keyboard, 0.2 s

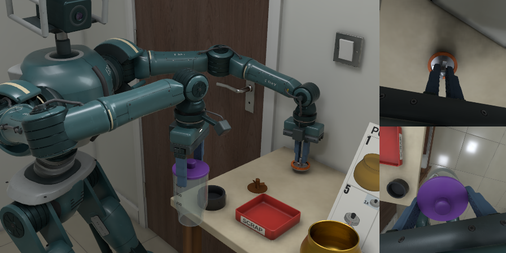R -5 566 966, -1 100 0, -40 0 -92, 82. L 335 738 1333, 1 100 -1, 81 -1 -58, 12. Base. Camera 781, 0 43 90, 100 1 0

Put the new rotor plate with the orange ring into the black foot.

R> x12 L> a15 r30 s9 e4 x4
